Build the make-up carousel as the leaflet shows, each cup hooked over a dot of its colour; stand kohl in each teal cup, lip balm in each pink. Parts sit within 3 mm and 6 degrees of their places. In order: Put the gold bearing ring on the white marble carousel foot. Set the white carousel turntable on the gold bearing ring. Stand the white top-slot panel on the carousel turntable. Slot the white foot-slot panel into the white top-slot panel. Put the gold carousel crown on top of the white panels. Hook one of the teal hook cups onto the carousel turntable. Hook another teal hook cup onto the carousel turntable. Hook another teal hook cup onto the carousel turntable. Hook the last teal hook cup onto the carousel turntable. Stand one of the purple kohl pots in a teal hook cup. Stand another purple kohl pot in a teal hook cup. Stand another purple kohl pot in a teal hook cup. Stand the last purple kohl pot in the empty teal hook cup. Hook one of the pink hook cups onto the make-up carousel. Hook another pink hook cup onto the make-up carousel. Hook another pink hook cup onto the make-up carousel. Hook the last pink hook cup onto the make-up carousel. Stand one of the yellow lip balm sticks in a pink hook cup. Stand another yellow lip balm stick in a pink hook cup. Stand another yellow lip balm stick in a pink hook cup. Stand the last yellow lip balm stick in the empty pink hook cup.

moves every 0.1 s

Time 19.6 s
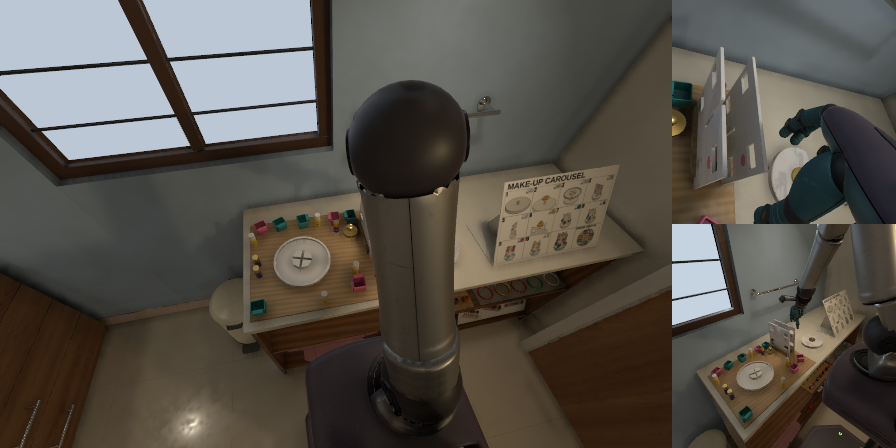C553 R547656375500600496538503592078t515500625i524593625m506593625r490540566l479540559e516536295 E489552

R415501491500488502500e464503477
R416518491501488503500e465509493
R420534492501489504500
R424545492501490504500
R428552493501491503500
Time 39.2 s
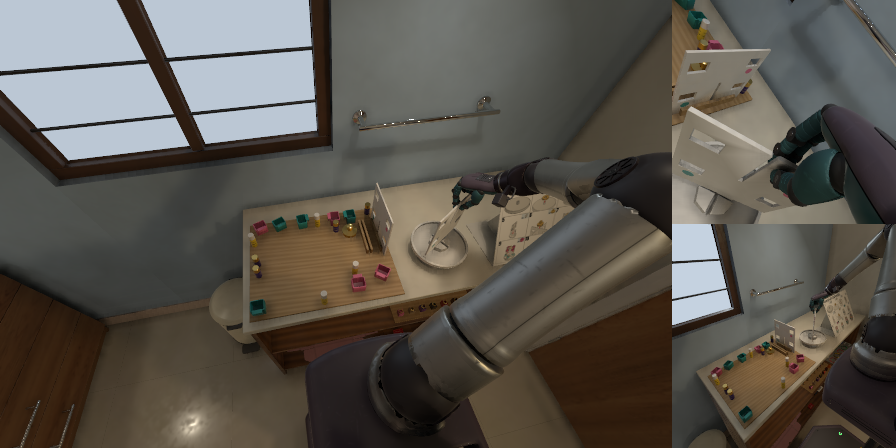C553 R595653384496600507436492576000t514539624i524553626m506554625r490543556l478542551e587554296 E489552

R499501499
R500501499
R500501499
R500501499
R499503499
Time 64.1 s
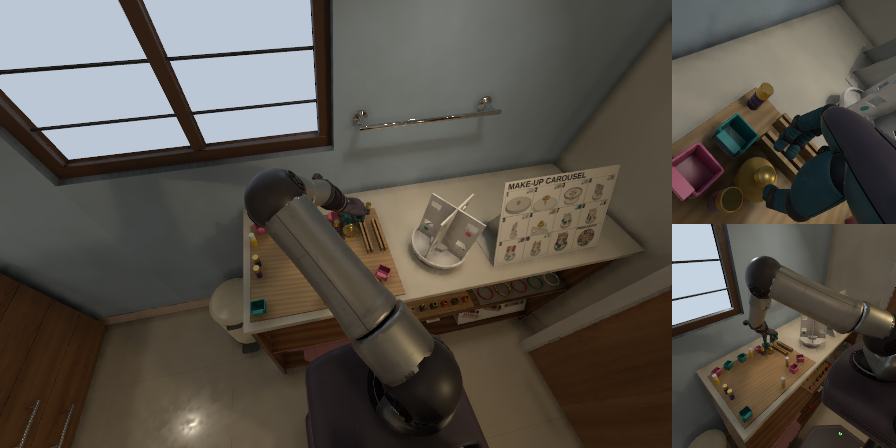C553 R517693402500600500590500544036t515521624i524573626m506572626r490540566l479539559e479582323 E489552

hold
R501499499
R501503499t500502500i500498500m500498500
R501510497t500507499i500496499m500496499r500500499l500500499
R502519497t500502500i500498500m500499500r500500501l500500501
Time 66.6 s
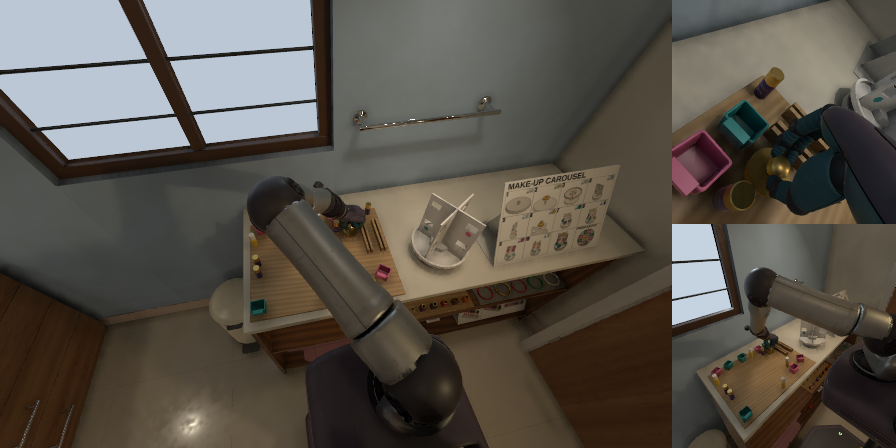C553 R517701401500600500590500543017t516531624i524563625m506563625r490542557l478542551e478588325 E489552

R505464494496497500500
R510452490495495500500
R521441485496493502500
R532435482497491504500
R545434479499490506500
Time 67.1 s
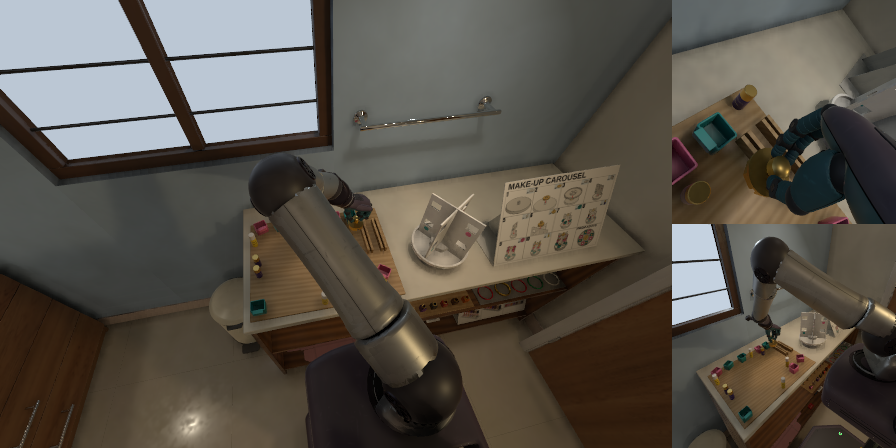C553 R522683397499600495587504550017t516531624i524563625m506563625r490542556l478542551e485570320 E489552

R554437477501489508500
R560441477503488508500
R564445477504488508500
R567448479504488507500
R569451481503488505500
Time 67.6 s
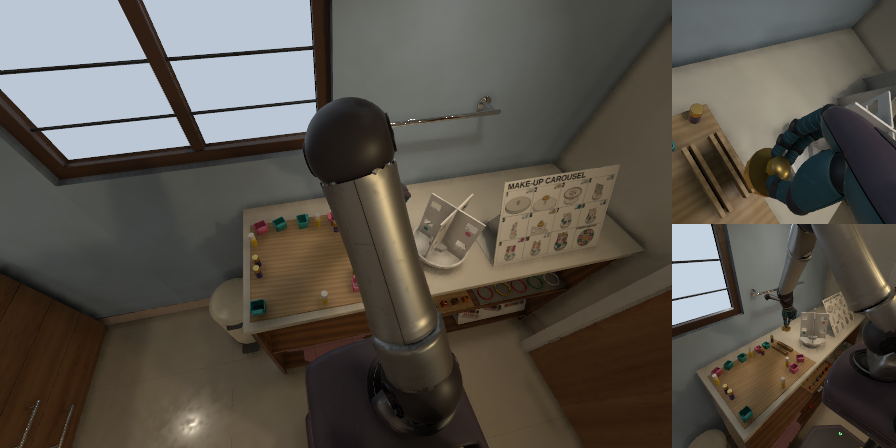C553 R544660389489599497577510563017t516531624i524563625m506563625r490542556l478542551e510545309 E489552

R572453484503488502500
R574457487503488499500
R576463489503488495500
R576471490503487493500
R571482492502487492500
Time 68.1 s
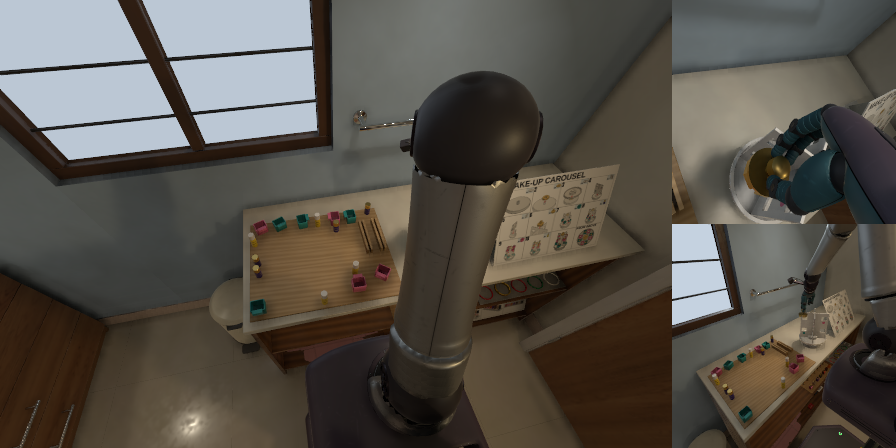C553 R570645384490599499566508574017t516531624i524563625m506563625r490542556l478542551e534536298 E489552

R564492492502488492500
R551500494501490493500
R537504495501493494500
R522504497
R510502498501498498500
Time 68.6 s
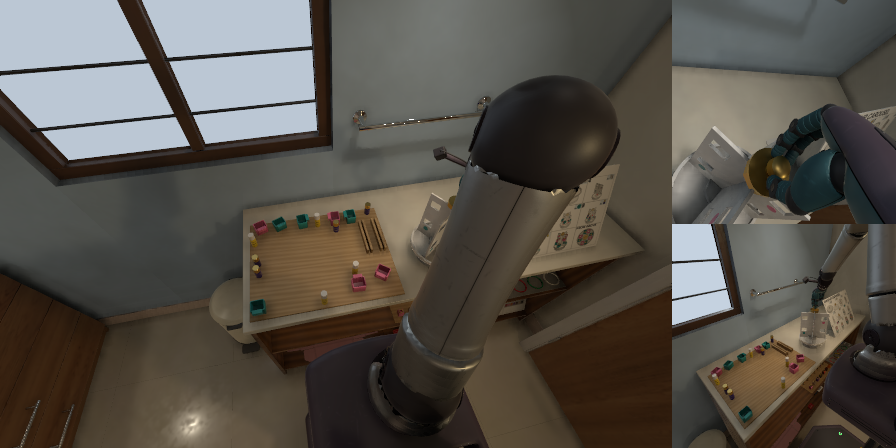C553 R593643382500600500555500583017t516531624i524563625m506563625r490542556l478542551e546536297 E489552

hold
hold
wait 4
R499499498
hold
hold
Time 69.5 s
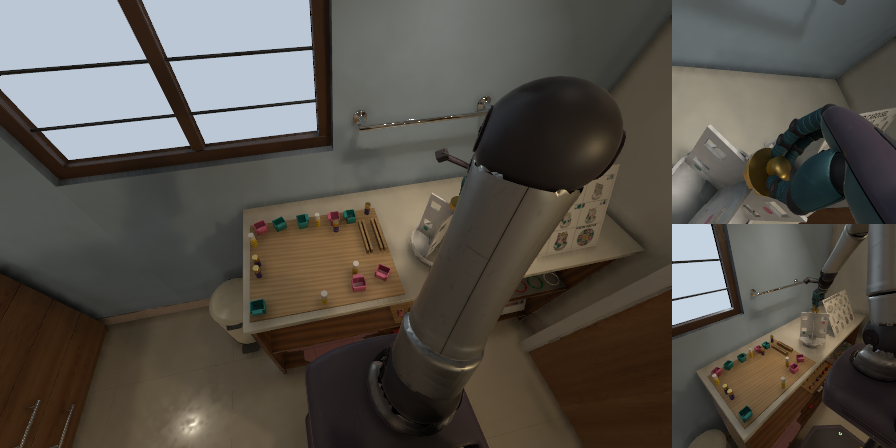C553 R594643382501600500554499584017t516531624i524563625m506563625r490542556l478542551e547536297 E489552

hold
R500499499
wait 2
R500502499500499500500
R499504498500498499500
R499506498
R499507498
R499507499
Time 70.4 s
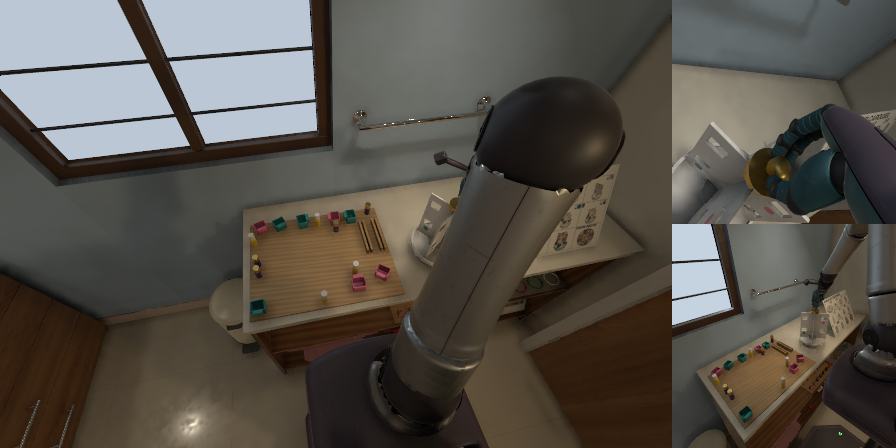C553 R594645382501600500553499585017t516531624i524563625m506563625r490542556l478542551e547537298 E489552

R500507499
R500507499
R500507499
R500507498
hold
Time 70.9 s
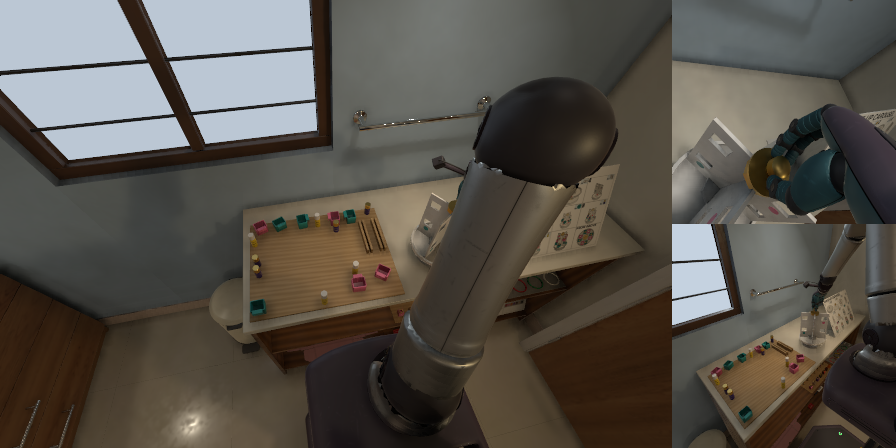C553 R593647382501600500553499585017t516531624i524563625m506563625r490542556l478542551e548538300 E489552

R500502498
Rm500495498r500501499
R500501499
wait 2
R500500499t500505499i499497499m500497499
R500499499t500501500i500499500m500499500
Rt500498500i500502500m500502500
Rt500496500i500504500m500504500
Rt500494500i500507500m500507500r500499502l500499501
Rt500494500i500506500m500506500l500499503
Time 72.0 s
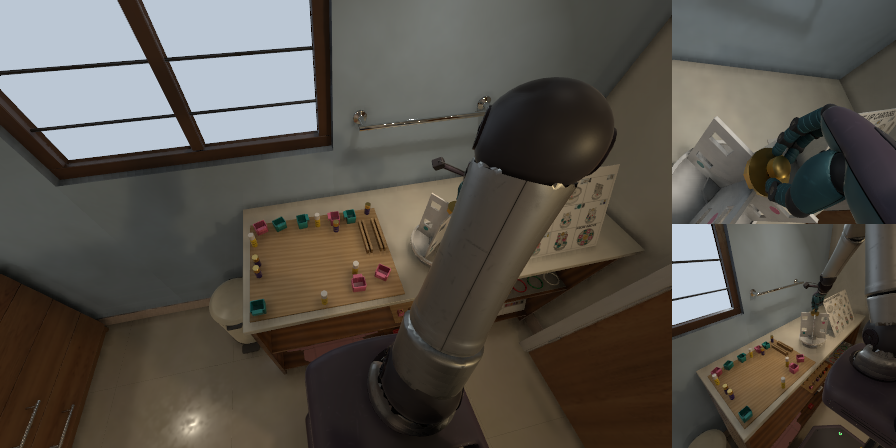C553 R593648382501600500553499585023t515528624i524566625m506566625r490543556l478542550e548538300 E489552

Rr500499505l500499503
Rr500499503l501499506
R500495499r500499506l500500504
R500489499r500499505l500500502
R493483503501500499500r500499505l500500502
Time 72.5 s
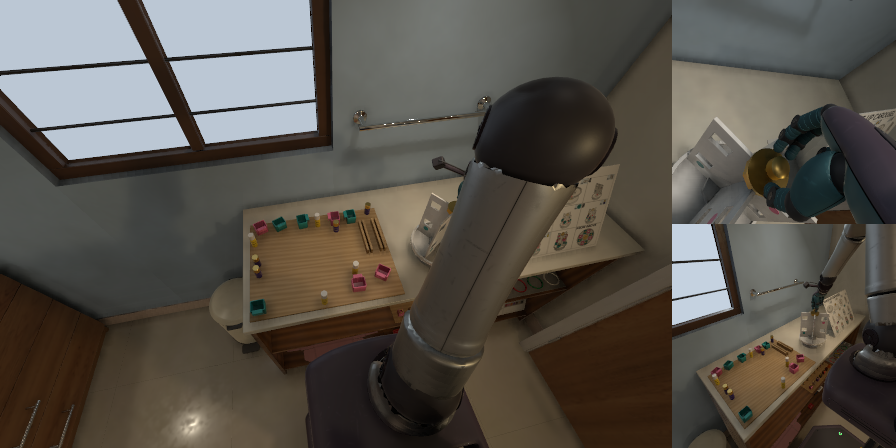C553 R593647382501600500553499585033t515523624i524571625m506571625r490540563l478540557e548537299 E489552

R480482510502499497500r500500502
R462487519504497495500t500488500i500512500m500512500r500500501
R445496526505493494500l500500501
R436508529507488494500
R432523527508482495500t500496500m500503500
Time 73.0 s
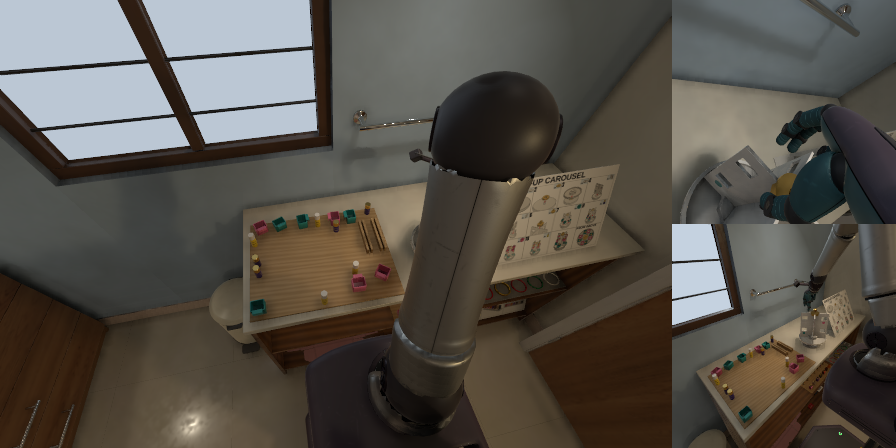C553 R582643389506600504549493587053t515513624i524581625m506581625r490540566l478540558e535537301 E489552

R433536524509479497500l501499501
R436545522509477499500
R438550522508477502500e500524540
R440552524507477504500
R441553526506478506500
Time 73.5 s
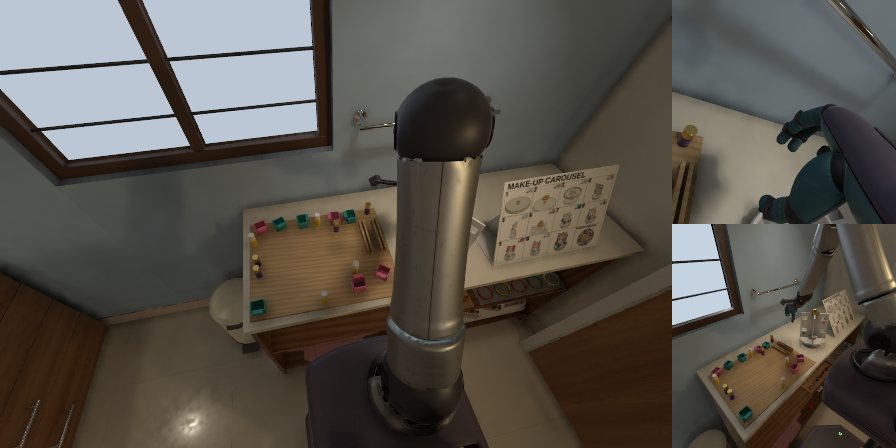C553 R556658399506598518522482596057t515511624i524583625m506583625r490540566l479539560e531544314 E489552

R442553528506480507500
R444553529505481509500
R446554529504482509500
R450551527502482509500
R456547523501484509500
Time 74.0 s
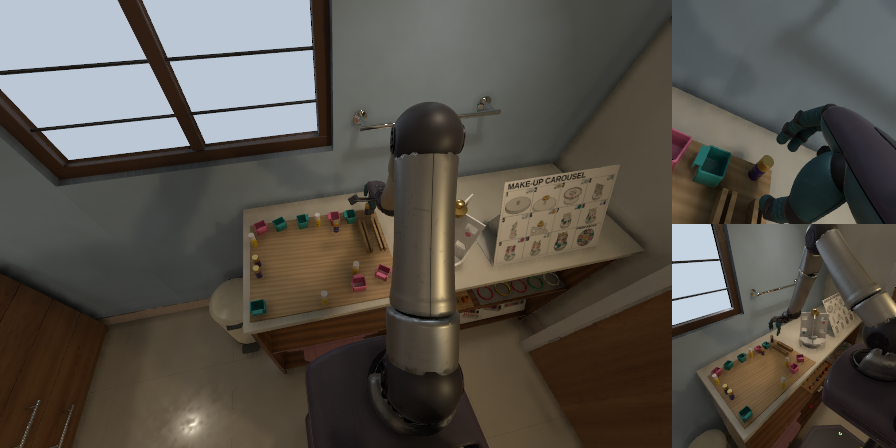C553 R532680411491597523497476597057t515511624i524583625m506583625r490540566l479539560e536561332 E489552

R465539518500486507500
R474531513500489506500
R483521508500493504500
hold
R496504501
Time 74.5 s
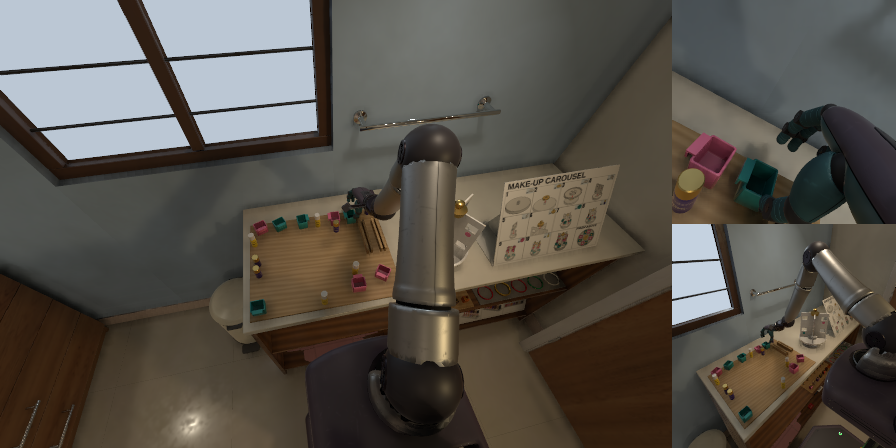C553 R519695417479596520482476595057t515511624i524583625m506583625r490540566l479539560e542574341 E489552

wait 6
R501499500
hold
hold
hold
R500509498500499500500t500501500i500499500
R499519497500498500500t500506500i500497500m500498500l500500499
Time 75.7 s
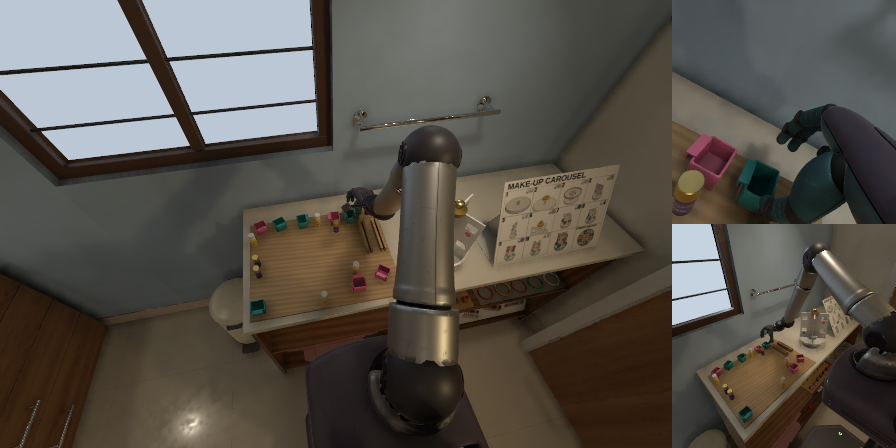C553 R519695418479596520482476595057t515511624i524583625m506583625r490540566l479539560e543575341 E489552

R499528496t500503500m500497500l500501500
R500529497t500505500l500500499
R500521498t500504500i500495500m500496500l500500501
Rt500501500i500499500m500499500
Rt500504500i500497500m500497500r500500499l500500499
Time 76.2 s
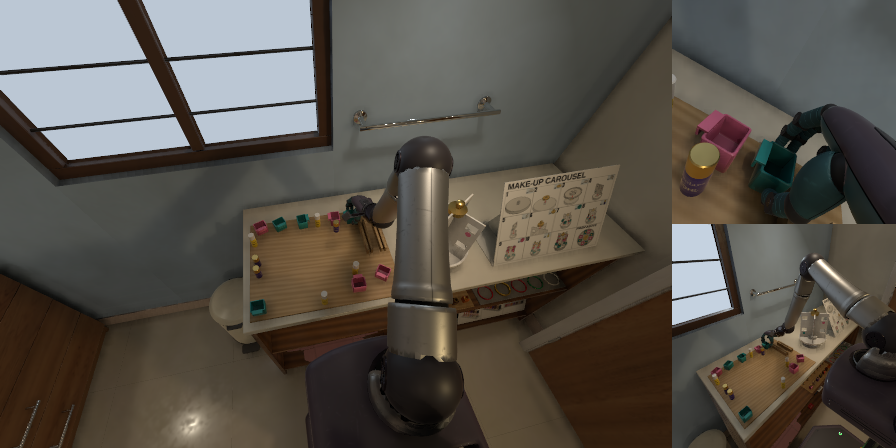C553 R518705417478596520481476595046t515517624i524578625m506579625r490540566l479539560e543583345 E489552

Ri500496500m500496500r500500501l501500500
Ri500495500m500495500
Rt500499500i500501500m500495500r500500501l500500501
Rt500502500i500499500m500499500
Rt500507499i499497499m500499499r500500498l500500499
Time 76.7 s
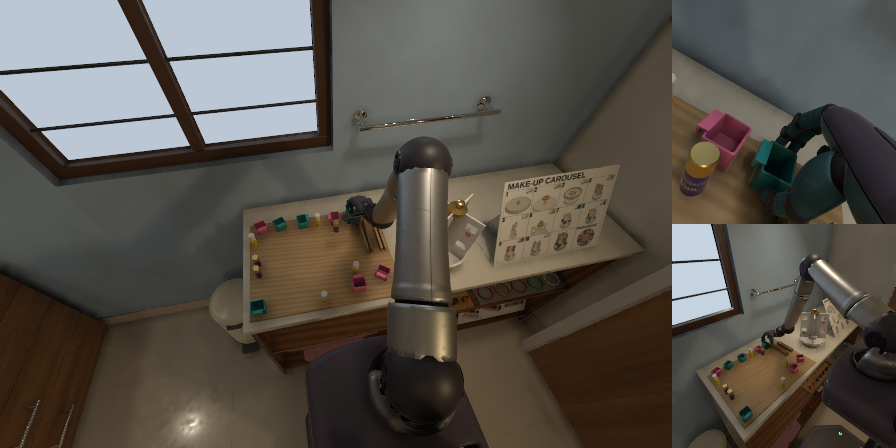C553 R518705417478596520481476595044t515517624i524576625m506575625r490540566l479539560e542583345 E489552

Rt500512499i499494500m500497499r500500497l500500497
Rt500512498i499495499l501500497
R500494499499501501500i500494499m500495499r500500497
R500485498496504501500t501511498i500493499m500494499r500500497l501501497
R501471496491508502500
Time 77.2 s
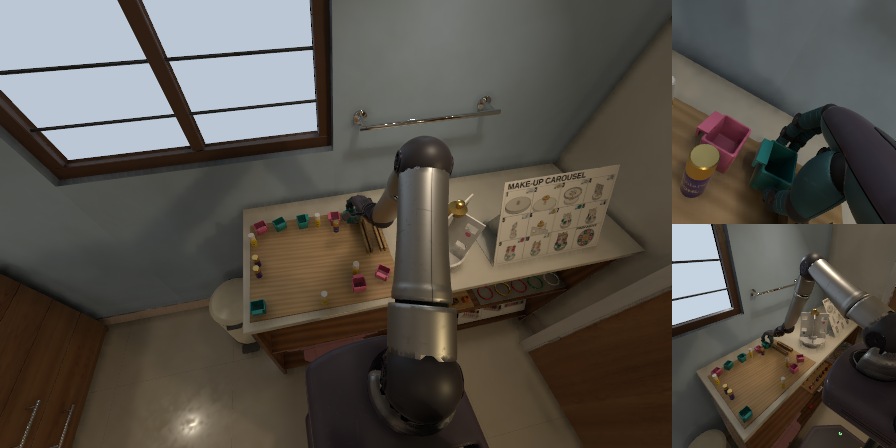C553 R518704417478596519482477596041t515519624i524575625m506575625r490540562l479539556e543581344 E489552

R502455493485513503500r500500497
R504442489479520505500r500500497l500500498
R508430486475526506500
R515425481475532504500i499494499r500501497l500500498
R523425477476536501500
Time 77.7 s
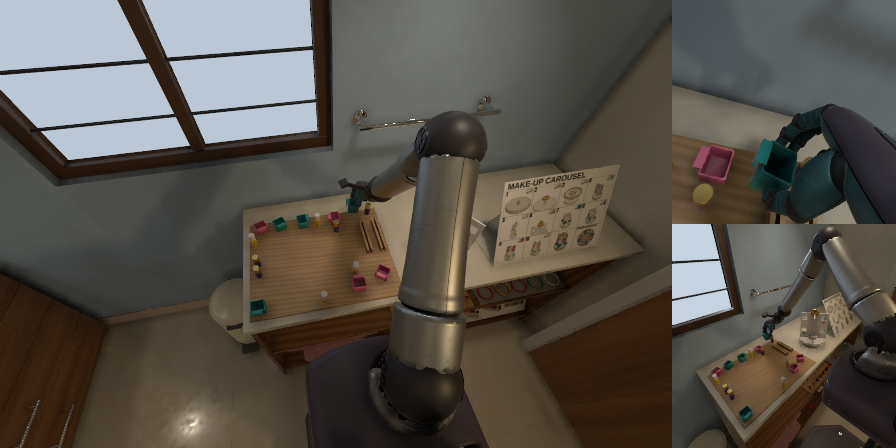C553 R520682412475597500510503599041t515519624i524575625m506575625r491540558l479540553e546562332 E489552

R531434472480538496500e473451456
R538448470484540492500r499501499l500501499e461462462
R543464471489542489500e453474471
R544479473495543487500e447486480
R542491475499544486500t502512498r500502499l500501499
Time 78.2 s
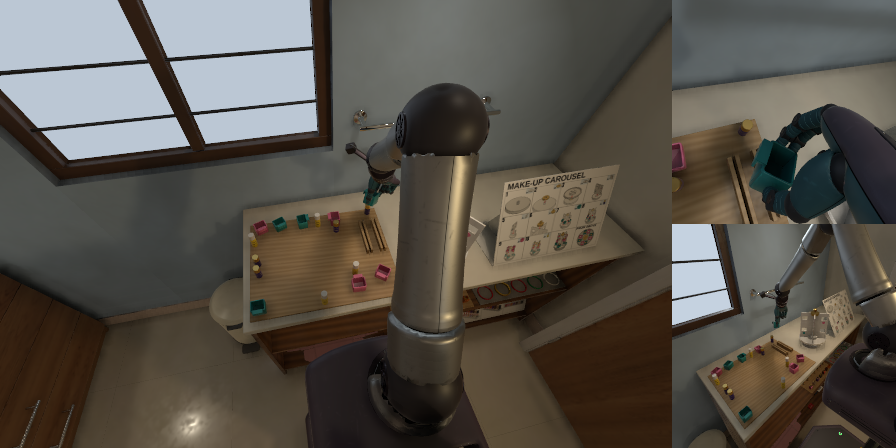C553 R533663402479597492557519580041t515519624i524575625m506575625r490541557l479541551e532547317 E489552

R541501477502543485500
R539508479503543484500
R537514480504543483500
R535518482504543483500
R534521484503543483500
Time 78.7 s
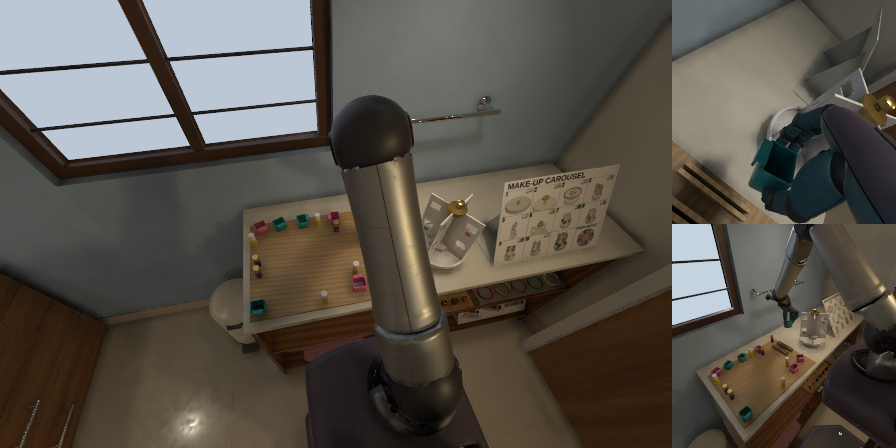C553 R551665393499600502596501528041t516519624i524575625m506575625r490543556l478542551e512552320 E489552

R534525485503543485500
R534528487503543486500e485548537
R534531488503543488500
R534533490503543489500
R532534491504541490500
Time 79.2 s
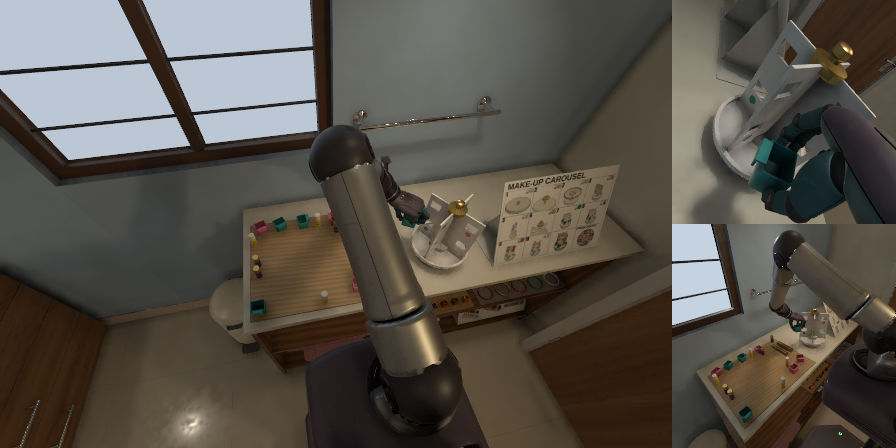C553 R565677388519598501593482468041t516519624i524575625m506575625r490543556l478542551e506571333 E489552

R528533493504537491500
R523528494504531493500
R518522496503524495500
R513515497502516496500t500512498
hold
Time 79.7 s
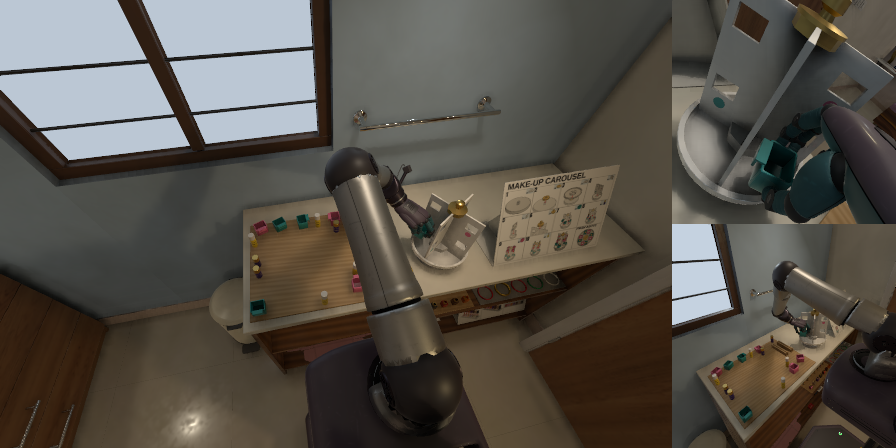C553 R574687386528596495570476433041t516519624i524575625m506575625r490543556l478542551e511588344 E489552

R503504499501503499500
hold
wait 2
R501499499
R503498500500500501500
R505497502499501502500
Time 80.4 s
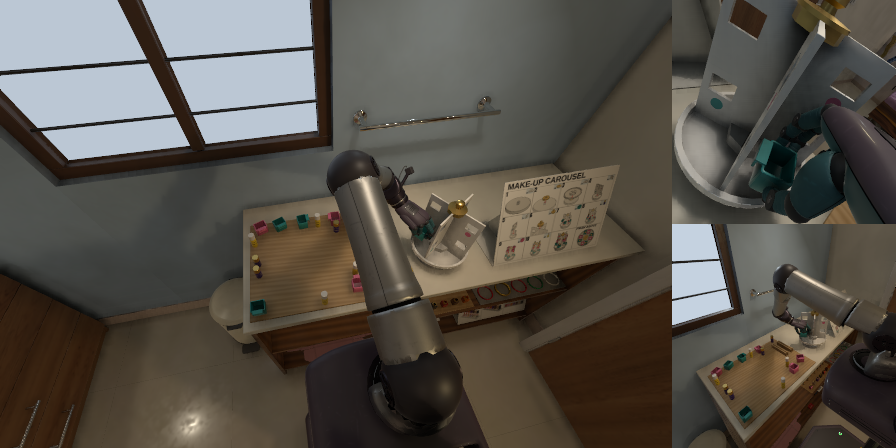C553 R575689386528596495568476431041t515519624i524575625m506575625r490543556l478542551e511589344 E489552

R506497503
R507498504499500501500
R507499503500498501500
R507499504502497501500
R506499503503498502500
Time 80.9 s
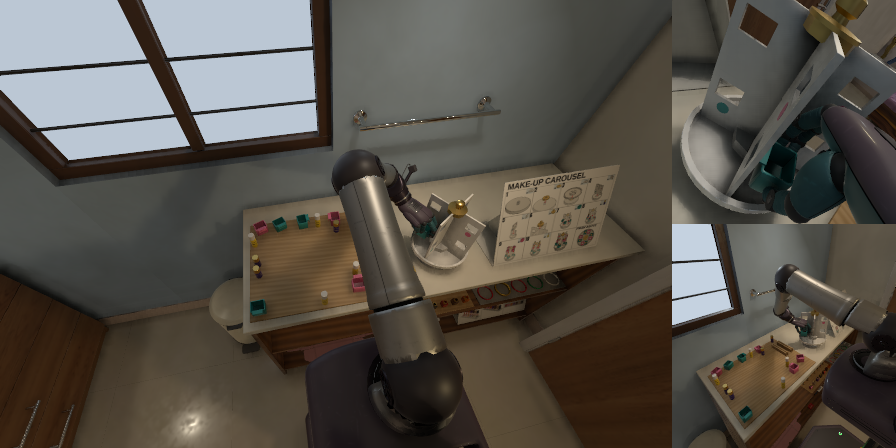C553 R577688388527596495569477431041t515519624i524575625m506575625r490543556l478542551e514590345 E489552

R505500502504499503500
R504500502504501504500
R503501501504502505500
R502502501503503504500
R502504501502503502500
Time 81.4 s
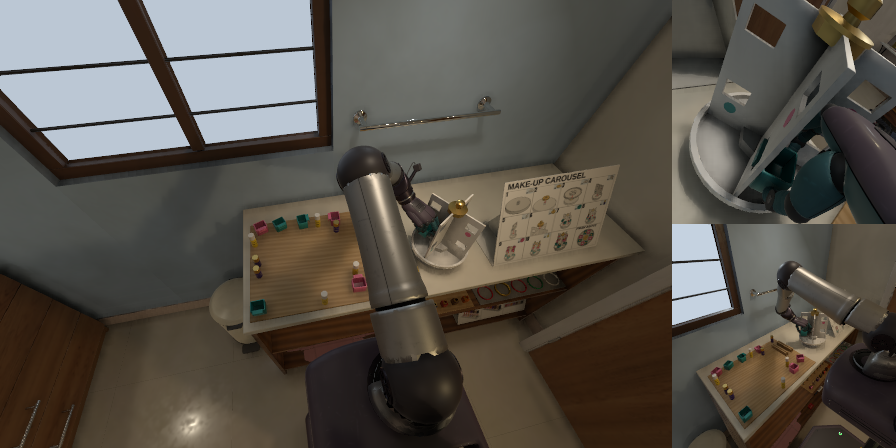C553 R579688389522598499569484430041t515519624i524575625m506575625r490543556l478542551e516587345 E489552

R501505501500503500500
R500505501499504498500
R500505500497503497500
R500506500496502495500
R500506499497500495500
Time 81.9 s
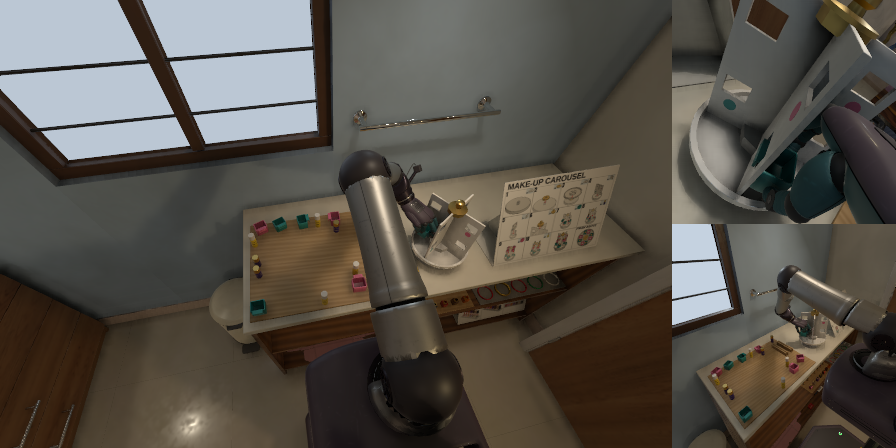C553 R579690390524597496566481427041t515519624i524575625m506575625r490543556l478542551e517592347 E489552

R500507499498500496500
R500504499499500497500
hold
hold
hold
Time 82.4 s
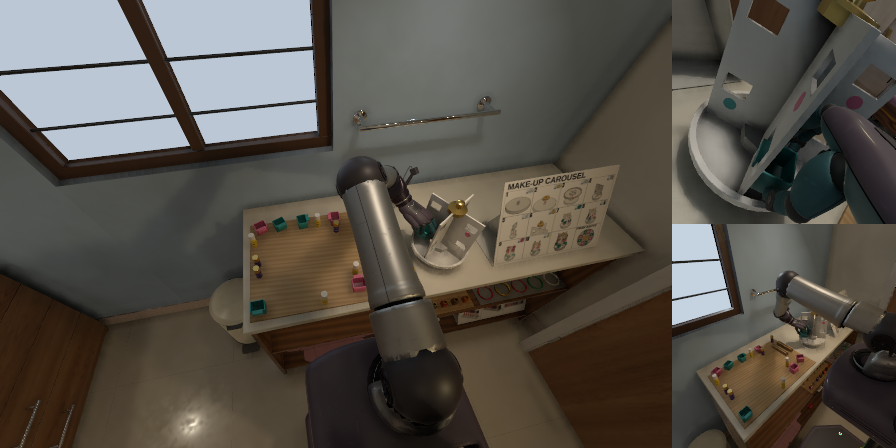C553 R579692389528596494565477427041t515519624i524575625m506575625r490543556l478542551e516595347 E489552

Rt501507499i500497500m500497499
R500499499t500501500i500499500m500499500
Rt500498500i500502500m500502500
Rt500496500i500504500m500504500
Rt500494500i500507500m500507500r500499501l500499501
Ri500505500r500499502
Rm500503500r500498506l501498505
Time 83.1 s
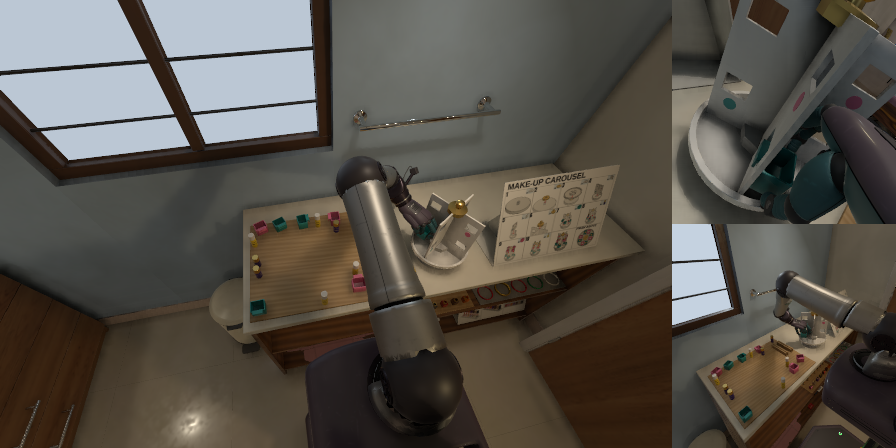C553 R579692389528596494565477427053t515513624i524581625m506581625r490542557l478541551e516595347 E489552

Rr500499504l500499504
R499495498r500497504l501499506
R497488496r500498503
R488483497497497502500r500499503l501499503
R476481500493491504500r500500502
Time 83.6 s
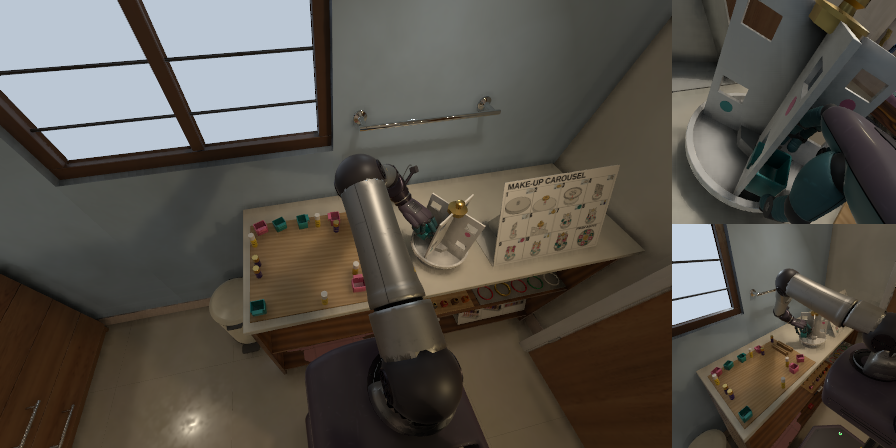C553 R577690389528596494565477428055t515512624i524582625m506582625r490539563l479539558e515593346 E489552

R460482506487482507500t500499500i500501500m500501500r500500502l500500501
R445483511482474508500l500500501e479489490
R436485514478468508500r500501501
R430487516476464507500r500501501
R430489516476462505500
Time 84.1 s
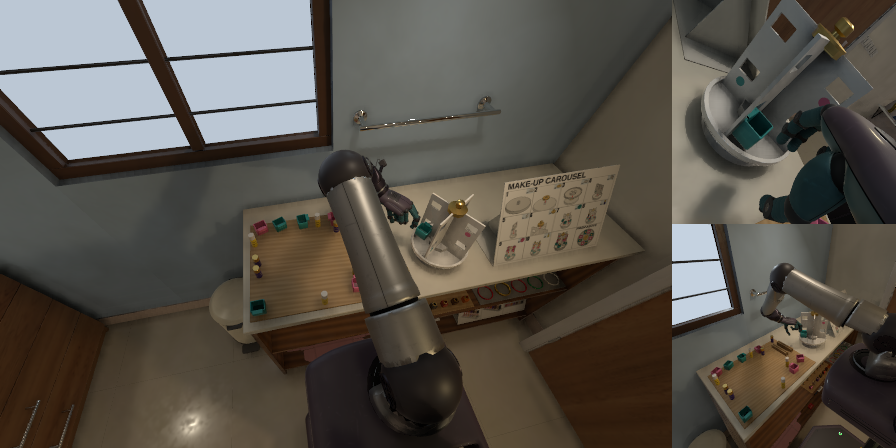C553 R557683393523595480587471461057t515511624i524583625m506583625r490540565l479539560e506588342 E489552

R431492515477460503500
R433495514478459501500
R435497513480458499500
R437499512481457498500
R438500511482457497500
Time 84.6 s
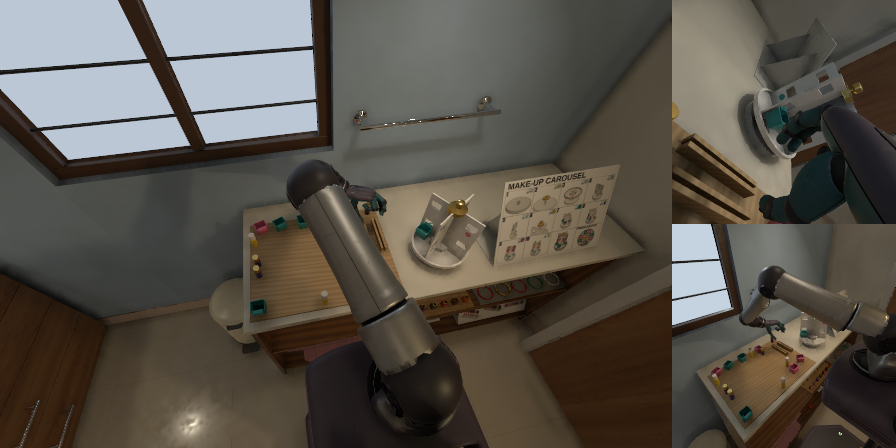C553 R530681398537587468592469523057t515511624i524583625m506583625r490540566l479539560e492589336 E489552

R439501511483457496500
R440502511483457495500e474500481
R442503511483458494500
R443504511483458493500
R443506510483458491500
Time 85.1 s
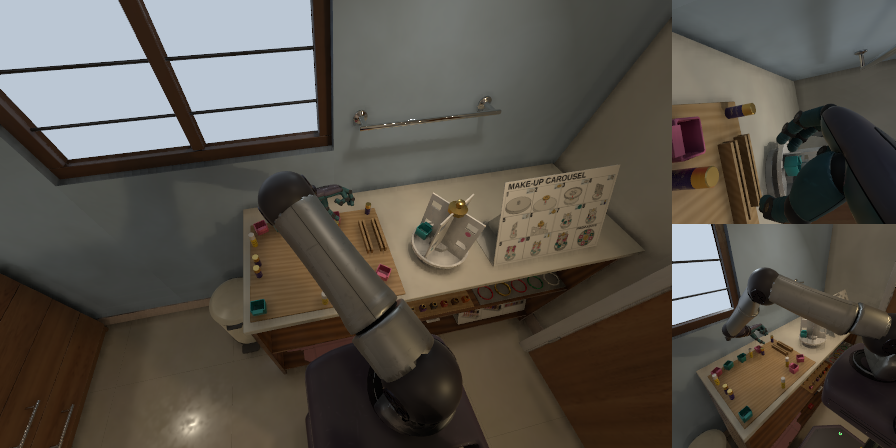C553 R507681404560576476560477577057t515511624i524583625m506583625r490540566l479539560e481589328 E489552

R443510509484458490500
R442514508485458488500
R441520508486458486500
R442524506488461485500
R445527505490464485500
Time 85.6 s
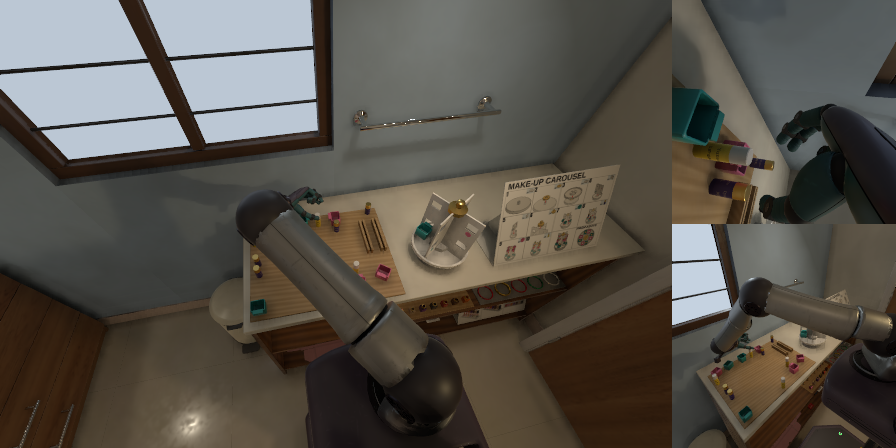C553 R484686408579561502504491600057t515511624i524583625m506583625r490540566l479539560e472594321 E489552

R453525503493470487500
R463521502496477490500
R475515501498485493500
hold
hold
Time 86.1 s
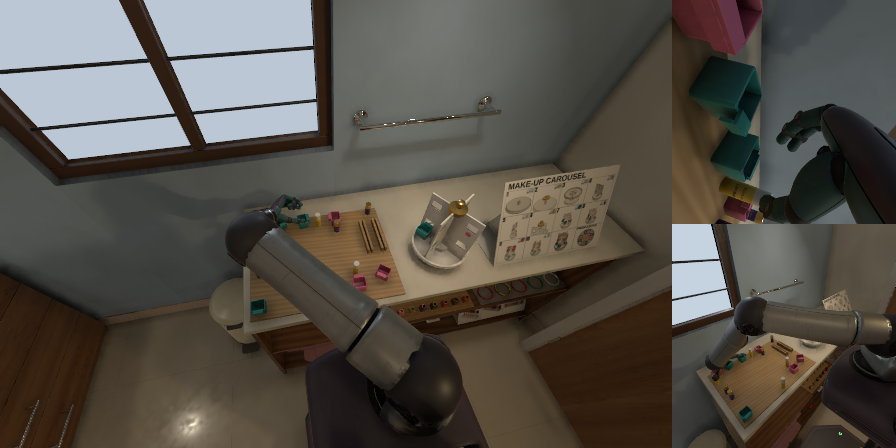C553 R470694410583550523473500596057t515511624i524583625m506583625r490540566l479539560e467603317 E489552

R499500499500498500500
hold
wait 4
R502499500
hold
hold
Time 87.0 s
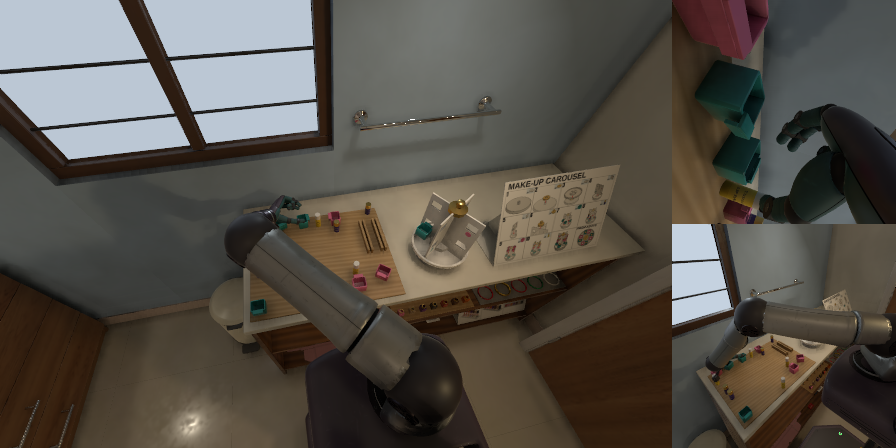C553 R469694411583550525471500596057t515511624i524583625m506583625r490540566l479539560e466603317 E489552

R502509499t500503500i500499500m500499500
R503519499t501508500i499496500m500496500r500500499l500500498
R503527499t500502500i500499500m500499500r499500500l501500500
R502528499t500506500i500496500m500496500r500500499l500500499
R501520499i500490500m500490500r500500501l500500501
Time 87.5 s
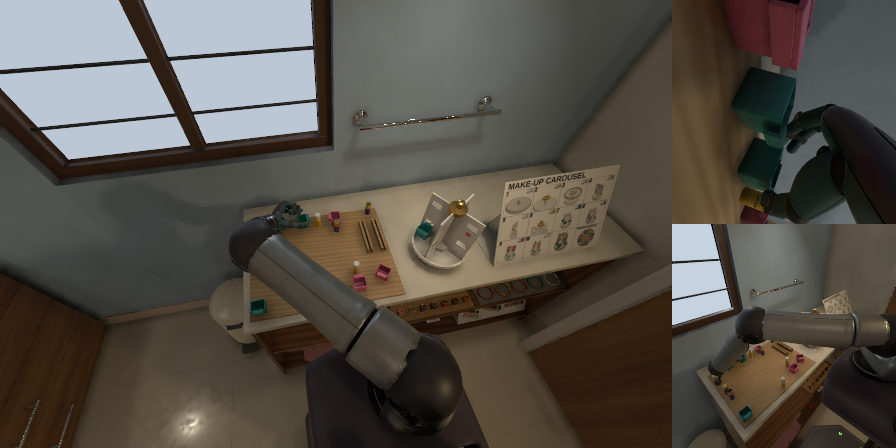C553 R469703411583550525471500596048t515517624i524579625m506579625r490540565l479539559e466609318 E489552

R501511499501501501500i500489500e503512506
Rt500504500i500495500m500495500e504503504
R502501499500500500500t501503500i500500499m500500499
Rt502508499i500499499m500499499r500500498l500500499
Rt502512498i499496499m500496498r500500497l501500497
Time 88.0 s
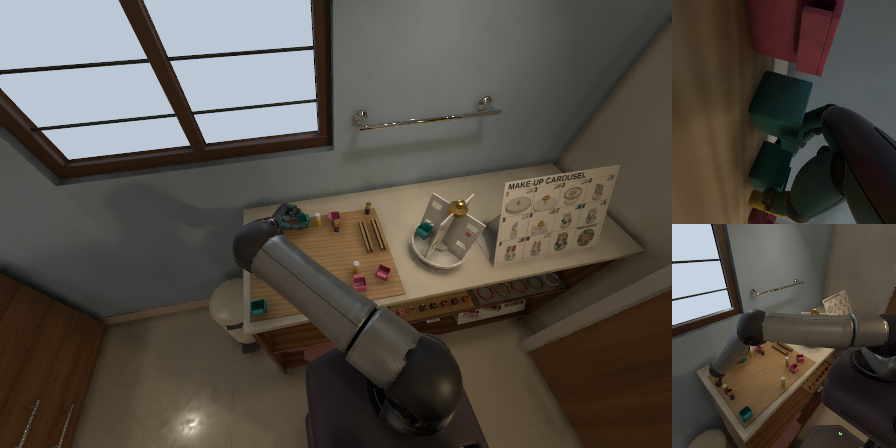C553 R469705411583550525472500596041t514518625i524574625m506574625r490540566l479539559e467611319 E489552

R501499499t502512498m500495499
Rt502512498i499494500m500494499r500500497l501501497
Rr500500497l501500497
Ri500493499r500500497l500500498
R501494499500500501500r500500497l500500498
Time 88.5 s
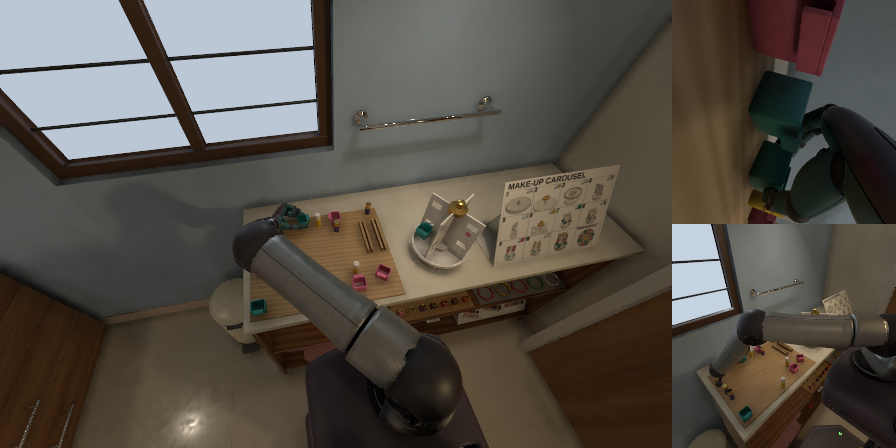C553 R469704410583550525471500596039t515519624i524574626m506574625r490540561l479539555e467611319 E489552

R500485498499501501500
R502470497497501502500r500501497l500501498
R504454496496503503500
R515442498495506503500
R531436500495511503500i499494499r499501499l500501499
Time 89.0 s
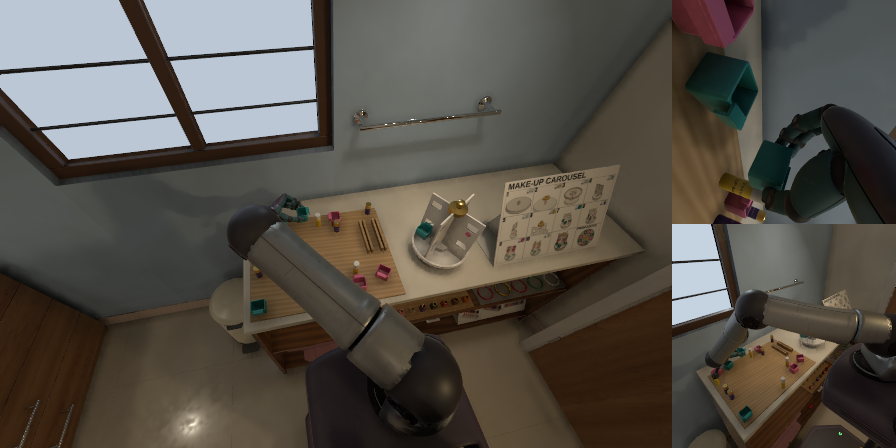C553 R471690410582553519475503597039t515519624i524573625m507574625r491541557l479540552e469599319 E489552

R550441504497516502500
R566453508499519501500
R577469511501522500500r500501499l500501499
R584483514502523499500
R586493514502524498500
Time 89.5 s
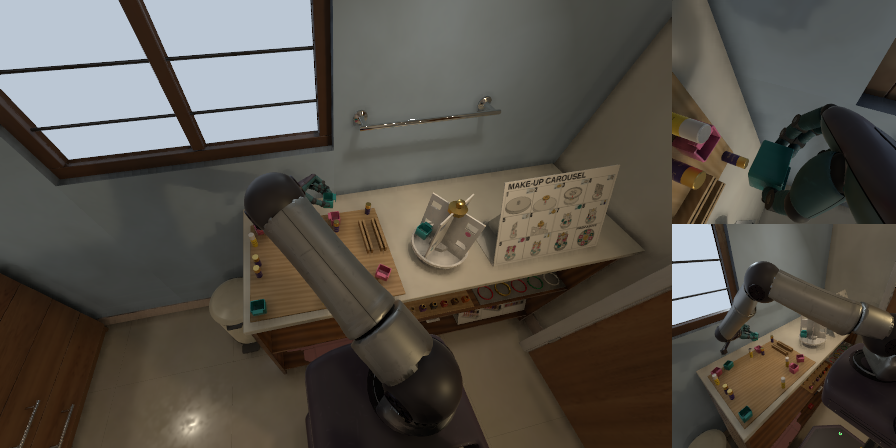C553 R498675413584554496502504600039t515519624i524573625m507574625r490542556l478542551e479585323 E489552

R588497515502524497500e531512532
R589500514502525497500
R590502512501525497500
R590503511501525498500
R590505509500525498500
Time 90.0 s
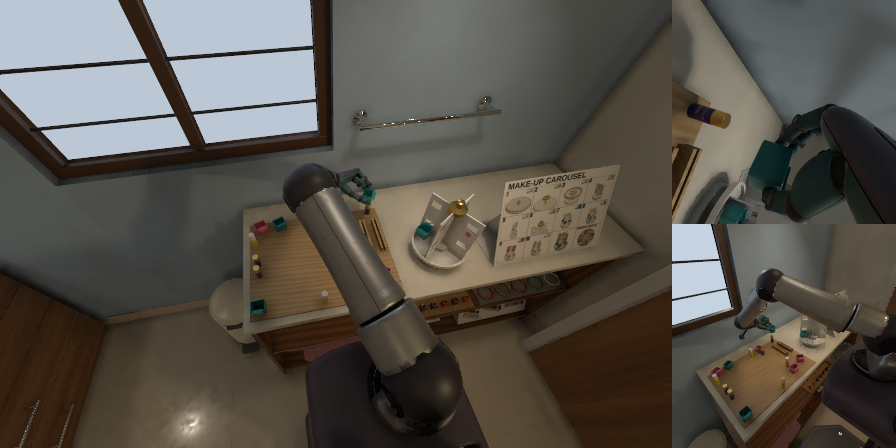C553 R533676417580552469536501593039t515519624i524573625m507574625r490542556l478542551e492590336 E489552

R590506507500526499500
R590508505499526500500
R590509501499525500500
R590511496499523500500
R587514487500520500500
